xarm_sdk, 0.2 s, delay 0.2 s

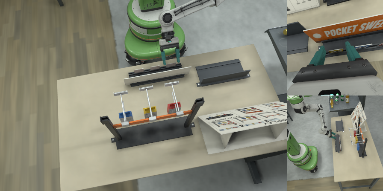R 654 -35 824, 74 -1 -67, -1 -100 0, 65. Base. Camera 1240 -252 1842, -38 3 -92, 19 98 -5
arm.set_servo_cartesian([653.8, -35.3, 823.6, -179.7, -47.9, -0.9])
arm.set_gripper_position(588)
base.move(0.0, 0.0, 0.0)

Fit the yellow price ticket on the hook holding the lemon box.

arm.set_servo_cartesian([656.9, -34.7, 809.3, -179.7, -47.9, -1.0])
arm.set_gripper_position(561)
